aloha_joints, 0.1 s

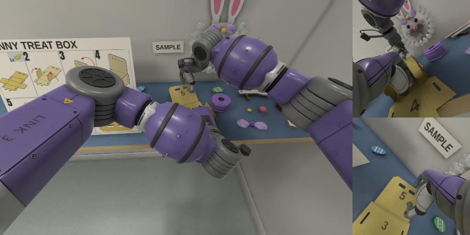R joints 106 21 -73 73 59 -69 29, 657 -33 46, -7 -3 -100, 93 36 -8, 31, tips 16 16 107, 16 80 108, 6 43 74, -10 40 66. L joints 112 0 -114 107 15 -109 122, 503 -79 12, 54 8 -84, -83 -13 -55, 0, tips 21 -44 81, 18 -45 124, 6 -44 74, -10 -40 66. Torso joints 380. Base. Head 1 49. Camera 180 2 397, 66 1 -75, 2 -100 0
[1.953, -0.005, -1.997, 1.863, 0.265, -1.906, 2.121, 0.00, 0.021, -0.044, 0.081, 0.018, -0.045, 0.124, 0.006, -0.044, 0.074, -0.010, -0.040, 0.066, 1.856, 0.362, -1.271, 1.266, 1.023, -1.198, 0.512, 0.32, 0.016, 0.016, 0.107, 0.016, 0.080, 0.108, 0.006, 0.043, 0.074, -0.010, 0.040, 0.066, 0.380, 0.000, 0.000, 0.000, 0.020, 0.850]

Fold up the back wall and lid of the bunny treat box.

[1.950, -0.004, -2.000, 1.857, 0.267, -1.900, 2.120, 0.00, 0.021, -0.044, 0.081, 0.018, -0.046, 0.124, 0.007, -0.043, 0.074, -0.010, -0.040, 0.066, 1.862, 0.429, -1.263, 1.423, 0.989, -1.261, 0.624, 0.28, 0.016, 0.016, 0.107, 0.017, 0.071, 0.106, 0.006, 0.043, 0.074, -0.010, 0.041, 0.067, 0.380, 0.000, 0.000, 0.000, 0.019, 0.850]
